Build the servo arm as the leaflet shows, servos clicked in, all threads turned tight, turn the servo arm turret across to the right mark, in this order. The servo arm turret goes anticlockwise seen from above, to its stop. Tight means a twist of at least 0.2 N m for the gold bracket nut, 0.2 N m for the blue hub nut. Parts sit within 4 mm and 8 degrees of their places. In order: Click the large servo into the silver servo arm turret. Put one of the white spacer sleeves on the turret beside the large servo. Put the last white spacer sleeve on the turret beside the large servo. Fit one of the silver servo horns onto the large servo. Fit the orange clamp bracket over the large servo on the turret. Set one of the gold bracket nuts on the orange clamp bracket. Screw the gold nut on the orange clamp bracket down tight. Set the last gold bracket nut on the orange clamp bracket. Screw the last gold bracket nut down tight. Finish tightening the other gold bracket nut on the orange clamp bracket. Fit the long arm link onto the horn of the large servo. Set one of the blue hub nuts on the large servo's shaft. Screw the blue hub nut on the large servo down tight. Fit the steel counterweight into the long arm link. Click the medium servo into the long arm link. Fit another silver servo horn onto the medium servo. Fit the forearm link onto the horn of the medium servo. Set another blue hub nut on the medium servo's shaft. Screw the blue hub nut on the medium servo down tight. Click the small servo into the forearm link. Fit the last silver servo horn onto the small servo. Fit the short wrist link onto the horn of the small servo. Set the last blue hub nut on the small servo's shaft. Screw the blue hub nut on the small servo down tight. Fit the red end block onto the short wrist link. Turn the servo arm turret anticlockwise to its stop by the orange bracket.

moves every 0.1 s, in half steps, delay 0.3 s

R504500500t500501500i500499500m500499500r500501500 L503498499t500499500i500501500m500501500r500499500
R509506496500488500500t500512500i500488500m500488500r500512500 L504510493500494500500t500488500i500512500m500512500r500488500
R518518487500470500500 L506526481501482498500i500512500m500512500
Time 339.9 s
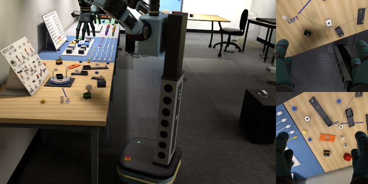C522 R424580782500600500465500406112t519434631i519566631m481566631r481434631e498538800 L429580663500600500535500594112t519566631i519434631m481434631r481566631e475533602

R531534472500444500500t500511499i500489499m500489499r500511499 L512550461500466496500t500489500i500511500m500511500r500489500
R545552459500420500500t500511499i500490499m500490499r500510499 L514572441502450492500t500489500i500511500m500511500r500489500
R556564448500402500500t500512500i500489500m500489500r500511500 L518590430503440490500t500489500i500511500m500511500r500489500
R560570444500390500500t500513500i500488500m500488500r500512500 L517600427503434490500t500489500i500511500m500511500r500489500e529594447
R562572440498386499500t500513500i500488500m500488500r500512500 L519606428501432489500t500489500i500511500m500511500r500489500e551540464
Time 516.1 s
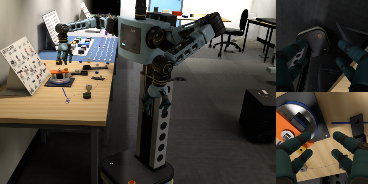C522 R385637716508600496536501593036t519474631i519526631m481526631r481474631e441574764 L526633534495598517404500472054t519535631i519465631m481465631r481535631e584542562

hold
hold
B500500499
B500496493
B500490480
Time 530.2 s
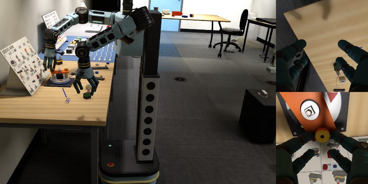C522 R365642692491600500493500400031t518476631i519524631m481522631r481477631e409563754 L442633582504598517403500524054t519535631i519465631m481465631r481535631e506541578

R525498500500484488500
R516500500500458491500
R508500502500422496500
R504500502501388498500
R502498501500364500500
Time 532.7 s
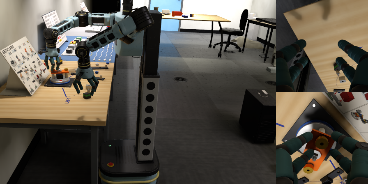C522 R370641691500600500422500563031t518476631i519524631m481523631r481477631e408570756 L442633582504598517403500524054t519535631i519465631m481465631r481535631e506541578

R503500504500348500500
R503500504500358500500
R502500501500376500500
R502502501500408500500
R502506501500446500500
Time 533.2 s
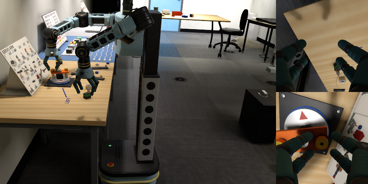C522 R370641691500600500408500461031t518476631i519524631m481523631r481477631e408571757 L442633582504598517403500524054t519535631i519465631m481465631r481535631e506541578

hold
R501504503
hold
hold
hold
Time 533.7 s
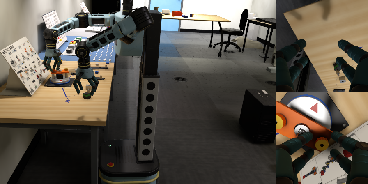C522 R370642691500600500438500421031t518476631i519524631m481523631r481477631e408572757 L442633582504598517403500524054t519535631i519465631m481465631r481535631e506541578

Rt500505500i500494500m500495500r500506500
R503500504
Rt500505500i500494500m500495500r500506500
Rt500505500i500494500m500495500r500506500
Rt500505500i500494500m500495500r500506500
Rt500505500i500494500m500495500r500506500
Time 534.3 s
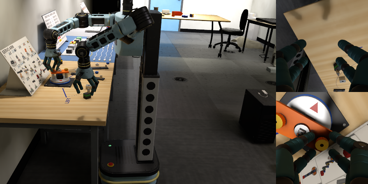C522 R370642691500600500438500421024t518480631i519520631m481520631r481480631e408572757 L442633582504598517403500524054t519535631i519465631m481465631r481535631e506541578

Rt500505500i500494500m500495500r500506500
Rt500505500i500494500m500495500r500506500
Rt500505500i500494500m500495500r500506500
Rt500505500i500494500m500495500r500505500
R501500503500504500500t500505500i500498500m500495500r500504500
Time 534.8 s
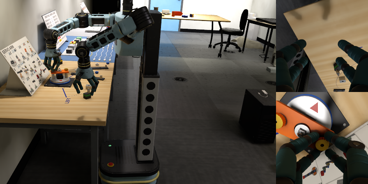C522 R370642691500600500438500421006t518488631i519511632m481513631r481490631e408572757 L442633582504598517403500524054t519535631i519465631m481465631r481535631e506541578

R501500503500528500500m500495500e500492496
R501500503500560500500t500505498i500490496m500493497r500509496
R501498503500600500500t500513494i500480490m500482491r500519490
R501498503500628500500t500518490i500473484m500475485r500526484
R501498503500646500500t500522487i500468478m500469479r500531478
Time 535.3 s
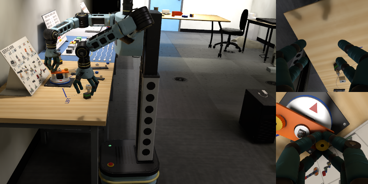C522 R370642691500600500435500424000t518494632i519507632m481508632r481494632e408572757 L442633582504598517403500524054t519535631i519465631m481465631r481535631e506541578

R501498503500652500500i500471479m500470479
R501500503499654502500t500521486i500469477m500469477r500532476
R501500503499656502500t500522486i500468476m500470478
R503500504499656502500t500525483i500465472m500466474r500534473
R503498504500656500500t500527482i500464469m500464471r500535470
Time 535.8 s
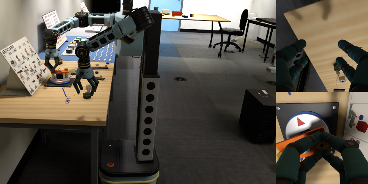C522 R370642691500600500400500498000t519495631i519503631m481504630r481498630e408571756 L442633582504598517403500524054t519535631i519465631m481465631r481535631e506541578

R503498504500656500500m500465472
R501500503500656500500e499492493
R501500503499656502500
R501500503499656502500r500534471
R501498503499656502500
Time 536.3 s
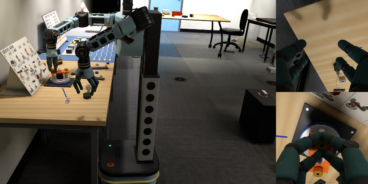C522 R370642691500600500452500588000t519494631i519503631m481505630r481498630e408570756 L442633582504598517403500524054t519535631i519465631m481465631r481535631e506541578

R501498503500656500500
R501500503500656500500
R501500503500656500500
R501500503500656500500
R501500503500656500500m500464471
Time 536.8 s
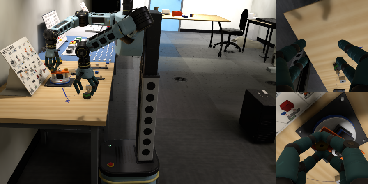C522 R370642691500600500565500576000t519494631i519503631m481505630r481499630e408569756 L442633582504598517403500524054t519535631i519465631m481465631r481535631e506541578

R501500503500656500500
R501500503499656502500e499490493
R503500504499654502500 Le501506498
R503498504499654502500m500462470
R503500504498656499500
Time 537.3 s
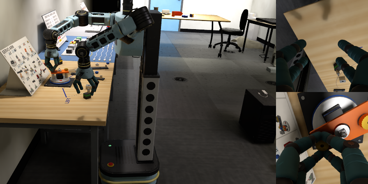C522 R370642691500600500597500476000t519494631i519503631m481507631r481499630e408568755 L442633582504598517403500524054t519535631i519465631m481465631r481535631e506541578

R501498503498652499500e501488494
R501500503498636499500
R501498503500612500500
R502498501500574500500
hold
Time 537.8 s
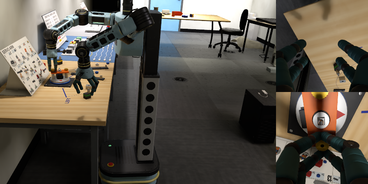C522 R370642691500600500524500403000t519494631i519504631m481507631r481498630e408567755 L442633582504598517403500524054t519535631i519465631m481465631r481535631e507542577

Rt500525484i500466473m500464473r500532474
Rt500520488i500472481m500471481r500526482
hold
hold
Rt500518490i500475483m500473483r500523484
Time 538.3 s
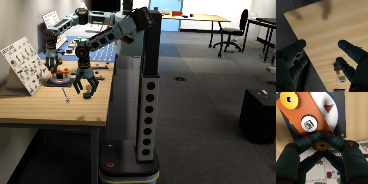C522 R370642691500600500483500401000t519494631i519504631m481507631r481498630e408565754 L442633582504598517403500524054t519535631i519465631m481465631r481535631e507542577

R501498503500496500500t500508495i500488492m500486492r500510493
R501498503500472500500t500496499i500504498m500501498r500494499
R501500503500440500500t500492500i500510500m500507500r500489501
R501500503500402500500i500509501
R501500503500374500500i500507501
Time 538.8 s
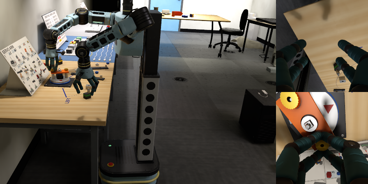C522 R370642691500600500484501401000t519494631i519505631m481507631r481496630e408565754 L442633582504598517403500524054t519535631i519465631m481465631r481535631e507542577

R504498502500356500500
R504498502500348500500
R504498502500346500500
R502500501500346500500
R501500503500346500500
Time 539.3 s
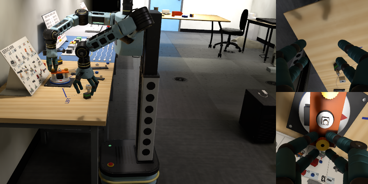C522 R370642691500600500556500417012t519486631i519514631m481514631r481487631e408566755 L442633582504598517403500524054t519535631i519465631m481465631r481535631e507541577

R501500503500346500500
R501498503500346500500
R504498502500346500500
R503498504500346500500
R503498504500344500500
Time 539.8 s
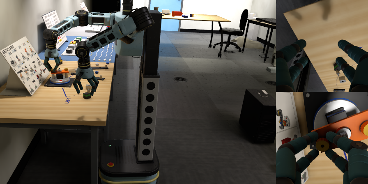C522 R370642691500600500599500512012t519486631i519514631m481514631r481486631e408568755 L442633582504598517403500524054t519535631i519465631m481465631r481535631e507541577

R501498503500344500500
R502500501500346500500e499498497
R502500501500346500500
R502500501500346500500
R502498501500346500500
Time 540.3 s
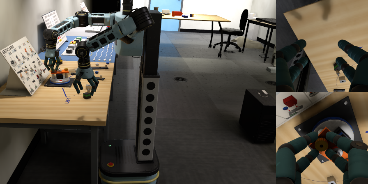C522 R370642692500600501535499594012t519486631i519514631m481514631r481486631e408570756 L442633582504598517403500524054t519535631i519465631m481465631r481535631e507541577

R503498504500346500500
R503498504500346500500
R503498504500346500500
R502500501500346500500
R502500501501344498500
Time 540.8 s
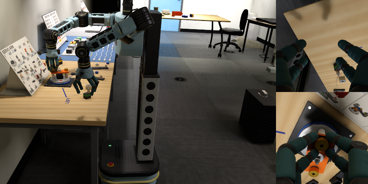C522 R370642691500600501433499575012t519486631i519514631m481514631r481486631e408570756 L442633582504598517403500524054t519535631i519465631m481465631r481535631e507542578

R502500501501344498500
R503498504501348498500
R503498504500366500500
R501498503500388500500
R502500501500428500500
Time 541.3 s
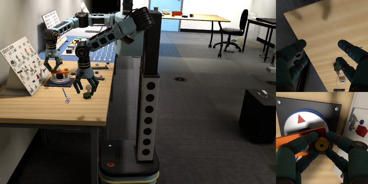C522 R370642691500600501403500475012t519486631i519514631m481514631r481486631e408571756 L442633582504598517403500524054t519535631i519465631m481465631r481535631e507542577

R502500501500462500500
hold
hold
hold
hold
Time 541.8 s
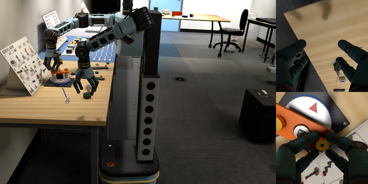C522 R370642692500600500435500424012t519486631i519514631m481514631r481486631e408572756 L442633582504598517403500524054t519535631i519465631m481465631r481535631e507542577

Rt500505500i500495500m500495500r500505500
R501496503
Rt500505500m500495500r500505500
Rt500505500i500495500m500495500r500505500
Rt500505500i500495500m500495500r500505500
Ri500495500m500495500
Rt500507496i500489494m500489494r500511494
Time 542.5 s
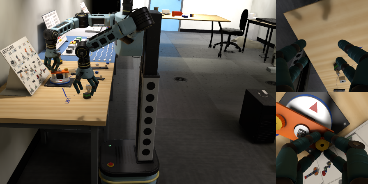C522 R370642692500600500436500423003t519491631i519510631m481510631r481491631e408572756 L442633582504598517403500524054t519535631i519465631m481465631r481535631e507542577

Rt500512493i500482489m500481489r500519489
R501500503500516500500t500513493i500480489m500480488r500521488
R501498503498544499500t500515492i500477487m500477486r500524486
R501498503498580499500t500517491i500474484m500473483r500527483
R501498503498614499500t500520489i500471481m500470480r500530480e498492495
R501498503500638500500t499522487i500468477m500467476r500533476
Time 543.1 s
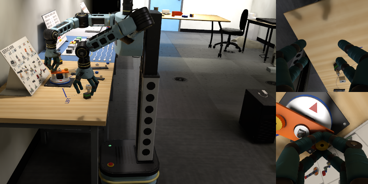C522 R370642691500600501435500424000t519495630i519506630m481505631r481495631e408572756 L442633582504598517403500524054t519535631i519465631m481465631r481535631e507542577

R501498503500650500500t499522485i500467474m500464472r500535472
R501498503500654500500t499524484i500466473m500465472r500535472
R501498503500656500500m500465471
R501498503500656500500m500464471
R501500503499656502500i500465472r500535471
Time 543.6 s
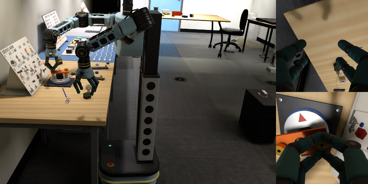C522 R370642691500600500400500490000t519497630i519504630m481504630r481497630e408571756 L442633582504598517403500524054t519535631i519465631m481465631r481535631e507542578

R501500503499656502500
R501500503500656500500
R502500501500656500500
R502500501500654500500
R502500501500654500500
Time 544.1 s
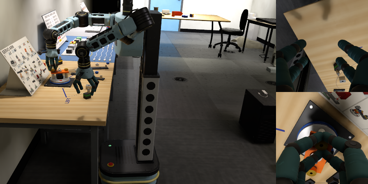C522 R370642692500600500446500584000t519496630i519505630m481504630r481497630e408570756 L442633582504598517403500524054t519535631i519465631m481465631r481535631e507542578

R500500500500656500500m500463470
R499500502500656500500e501488494
R499500502500656500500
R499500502500656500500
R501500503500656500500i500464471m500462469
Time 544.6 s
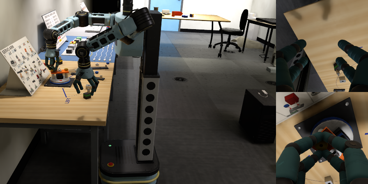C522 R370642692500600500550500587000t519496630i519505630m481505631r481497630e408570756 L442633582504598517403500524054t519535631i519465631m481465631r481535631e507542578

R498500504500656500500
R500500504500656500500
R503498504500656500500m500464470
R503498504500656500500i500465472
R504500502500654500500
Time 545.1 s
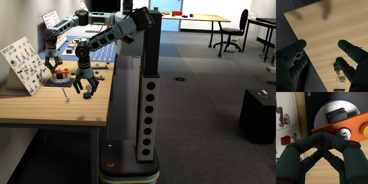C522 R370642691500600500600500495000t519498629i519504630m481504631r481498630e408568755 L442633582504598517403500524054t519535631i519465631m481465631r481535631e507542577

R502500501498654499500
R502500501498644499500t500523484i500464471
R502500501500626500500
R502498501500594500500
R502498501500556500500
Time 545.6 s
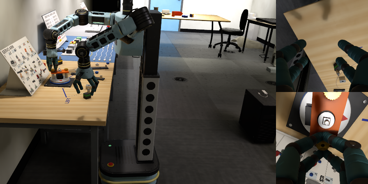C522 R370642692500600500541500409000t518497629i519506631m481506631r481498630e408566755 L442633582504598517403500524054t519535631i519465631m481465631r481535631e507541577

hold
hold
hold
hold
R499498502i500464471r500534472
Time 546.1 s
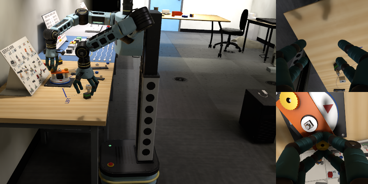C522 R370642692500600500480500402000t519497630i519506631m481506632r481498630e408566755 L442633582504598517403500524054t519535631i519465631m481465631r481535631e507542577

R499498502500494500500t500516490i500472481m500470479r500525482
R501498503500470500500t500502498i500491494m500490493r500506495
R501500503500440500500t500491501i500506500m500506499r500491501
R501500503500402500500t500491501i500508500m500507500r500490501
R501500503500372500500i500507501
R501500503500354500500t500496501i500506501e501502498
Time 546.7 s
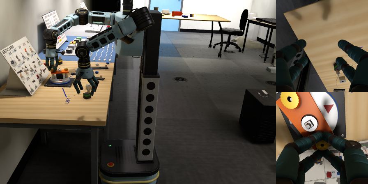C522 R370642691500600500488500401000t519495630i519506630m481507631r481496630e408566754 L442633582504598517403500524054t519535631i519465631m481465631r481535631e507541577

R504498502499348502500i500502500m500502500
R504498502499346502500i500501500
R504498502500344500500
R501500503500344500500
R501500503500344500500
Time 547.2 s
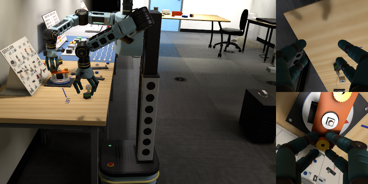C522 R370642692500600500571500430012t519486631i519514631m481513631r481487631e408567755 L442633582504598517403500524054t519535631i519465631m481465631r481535631e507541577

R501500503499344502500
R502498501499344502500
R504498502499344502500
R504500502500346500500
R503500504500346500500
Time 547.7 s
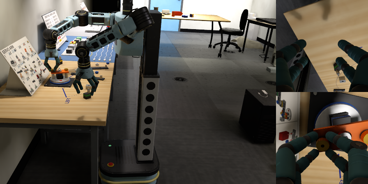C522 R370642692500600500595500532012t519486631i519514631m481514631r481486631e408568755 L442633582504598517403500524054t519535631i519465631m481465631r481535631e507541577

R501498503499346502500
R501498503499344502500
R502498501499344502500
R504500502500344500500
R502500501500344500500
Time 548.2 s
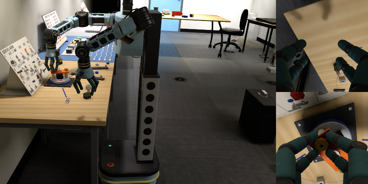C522 R370642692500600500516500599012t519486631i519514631m481514631r481486631e408570756 L442633582504598517403500524054t519535631i519465631m481465631r481535631e507541577

R501500503500344500500
R501498503499344502500e500498500
R503498504499344502500
R504498502500344500500
R504500502500344500500
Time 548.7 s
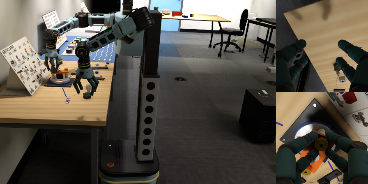C522 R370642691500600500419500558012t519486631i519514631m481514631r481486631e408571756 L442633582504598517403500524054t519535631i519465631m481465631r481535631e507541577

R502500501500348500500
R501498503500364500500
R501498503500388500500
R501498503500428500500
R502498501500462500500
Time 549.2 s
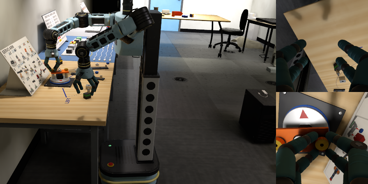C522 R370642692500600500411500455012t519486631i519514631m481514631r481486631e408571756 L442633582504598517403500524054t519535631i519465631m481465631r481535631e507541577

hold
hold
hold
hold
Rt500505500i500495500m500495500r500505500
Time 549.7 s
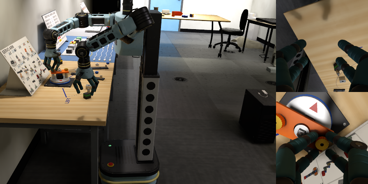C522 R370642691500600500437500423012t519486631i519514631m481514631r481486631e408572756 L442633582504598517403500524054t519535631i519465631m481465631r481535631e507541577

R503500504
Rt500505500i500495500m500495500r500505500
Rt500505500i500495500m500495500r500505500
Rt500506500i500499500m500495500r500505500
Rt500504498i500494498m500495498r500505498
Rt500511495i500482492m500484492r500517492
Rt500513493i500478489m500480489r500520489
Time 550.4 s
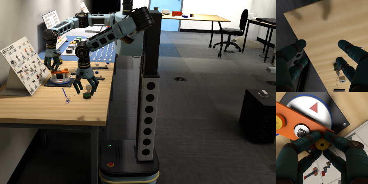C522 R370642692500600500436500423002t519492631i519509631m481508631r481492631e408572756 L442633582504598517403500524054t519535631i519465631m481465631r481535631e507541577

R501500503500516500500t500514493i500478488m500479488r500521488
R501498503499544502500t500516491i500475485m500475485r500524485
R501498503499580502500t500518489i500472482m500472482r500528482
R501498503499614502500t500521487i500469478m500469478r500531478
R501500503500638500500t500523486i500466475m500466475r500534475
